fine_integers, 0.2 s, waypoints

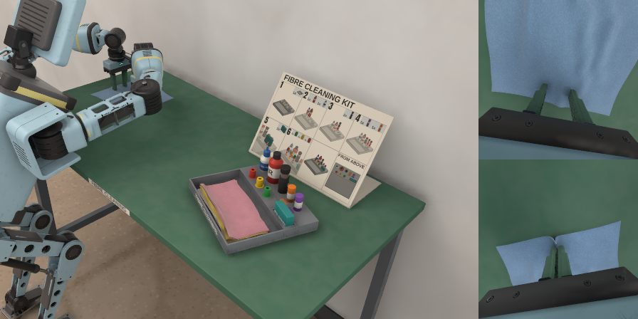R 604 -50 14, 1 0 -100, -100 1 -1, 2. L 605 134 15, 0 0 -100, -100 -1 0, 42. Base. Camera -467 -1456 920, 64 53 -56, 67 -74 6
60411,-5008,1354,-22073,22265,-88,221,60544,13406,1465,22271,-22143,-7,4200,0,0,0

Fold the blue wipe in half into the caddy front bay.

60467,-5057,1240,-22075,22265,-99,294,60545,13403,904,22270,-22142,-24,4200,0,-18,-1
